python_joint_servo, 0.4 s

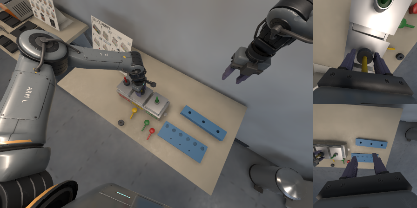R joints 126 20 -126 81 -73 36 -33, 570 -180 459, 1 0 -100, -2 -100 0, 46. L joints 95 29 -129 85 -54 7 -132, 527 230 162, 0 0 -100, -99 16 0, 54. Torso joints 509. Base. Head 19 69. Camera 213 18 866, 34 12 -93, 32 -95 0
right.servo_j([2.191, 0.347, -2.198, 1.409, -1.282, 0.628, -0.584])
right.gripper.move(0.046)
left.servo_j([1.656, 0.504, -2.243, 1.481, -0.946, 0.128, -2.311])
left.gripper.move(0.054)
torso.move(0.509)
base.move(0.000, 0.000, 0.000)
head.move(0.330, 1.198)

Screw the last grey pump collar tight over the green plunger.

left.servo_j([1.711, 0.525, -2.230, 1.527, -0.985, 0.145, -2.307])
head.move(0.329, 1.195)
